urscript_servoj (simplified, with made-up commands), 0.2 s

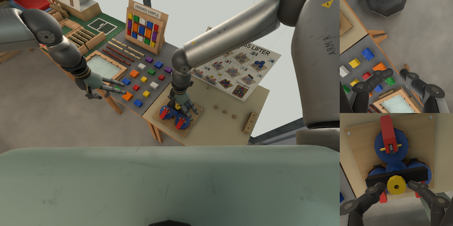R joints 104 9 -130 107 -51 4 -45, 445 -46 120, -1 -1 -100, -65 -76 1, 40, tips 0 -30 145, 23 102 129, 0 28 147, -23 102 129. L joints 113 59 -120 120 -75 5 76, 446 312 222, 0 0 -100, -30 95 0, 10, tips 0 15 145, 23 -102 129, 0 -13 146, -23 -102 129. Torso joints 886. Base. Camera 117 1 730, 42 -1 -91, -1 -100 0
right: servoj([1.8232, 0.1539, -2.2622, 1.8694, -0.8876, 0.0648, -0.7874])
right: rq_move(174)
right: set_thumb([0.000, -0.030, 0.145])
right: set_index([0.023, 0.102, 0.129])
right: set_middle([0.000, 0.028, 0.147])
right: set_ring([-0.023, 0.102, 0.129])
left: servoj([1.9648, 1.0288, -2.0970, 2.0930, -1.3111, 0.0812, 1.3272])
left: rq_move(234)
left: set_thumb([0.000, 0.015, 0.145])
left: set_index([0.023, -0.102, 0.129])
left: set_middle([0.000, -0.013, 0.146])
left: set_ring([-0.023, -0.102, 0.129])
set_torso([0.886])
set_base([0.000, 0.000, 0.0000])

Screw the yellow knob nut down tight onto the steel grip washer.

right: servoj([1.8299, 0.1531, -2.2687, 1.8797, -0.8815, 0.0525, -1.2509])
right: set_index([0.023, 0.102, 0.130])
right: set_ring([-0.023, 0.103, 0.129])
left: servoj([1.9669, 1.0294, -2.0961, 2.0941, -1.3132, 0.0830, 1.3276])
left: set_thumb([0.000, 0.015, 0.144])
left: set_index([0.023, -0.103, 0.129])
set_torso([0.884])
set_base([0.000, 0.000, -0.0004])
